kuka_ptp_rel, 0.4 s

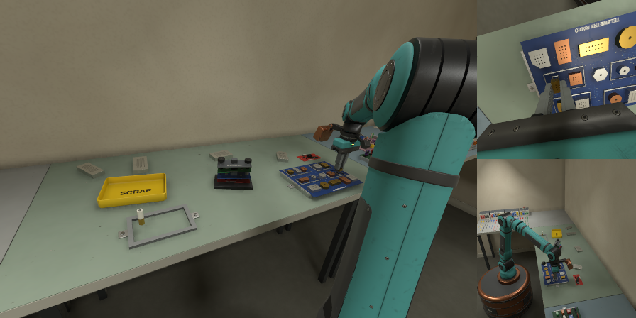R joints 61 11 98 0 71 -49, 397 -606 53, 0 0 -100, 21 98 0, 15. Base. Camera 80 245 436, 67 -60 -44, -64 -77 8

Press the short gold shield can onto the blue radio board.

PTP_REL {A1 0.06, A2 0.26, A3 1.13, A4 0.00, A5 -1.40, A6 -0.06}
GRIP(0.1)
